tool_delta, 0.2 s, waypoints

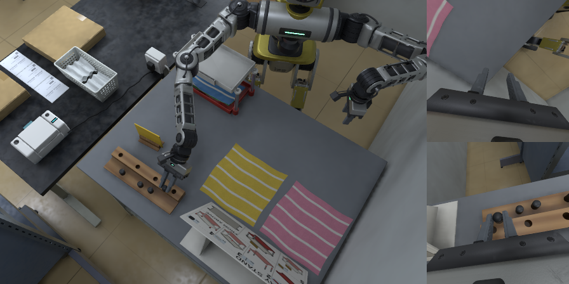R -183 1155 399, -41 69 -59, -82 0 57, 21. L 474 1024 622, 0 100 0, 16 0 99, 41. Base. Camera 1236, -1 89 45, 100 1 0

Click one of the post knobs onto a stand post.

R498497460500500500479 L500500500 B500500500
